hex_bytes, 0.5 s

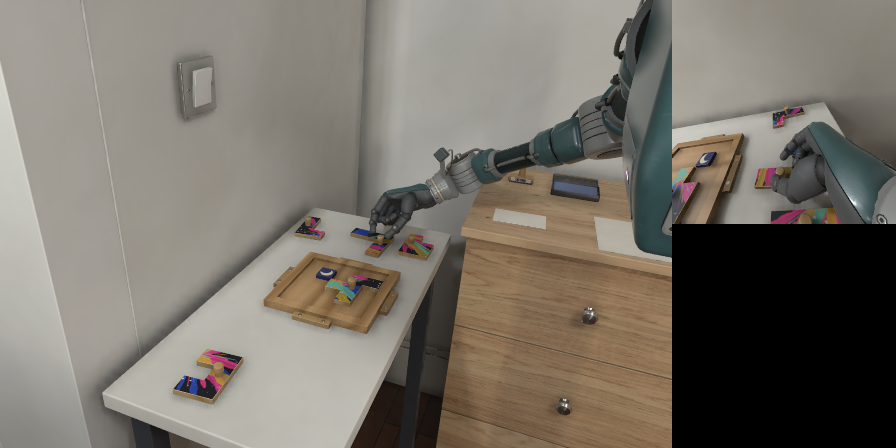R 113 512 1040, -48 67 -56, -76 0 65, 12, tips 16 28 124, 15 67 125, 6 43 74, -10 40 66, -21 39 60. Base. Camera 550, 1 43 90, 100 -3 0

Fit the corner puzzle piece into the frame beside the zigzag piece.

7B97FB846800800800FBF7F983D8018037BF803800800800800800800800800800800800800
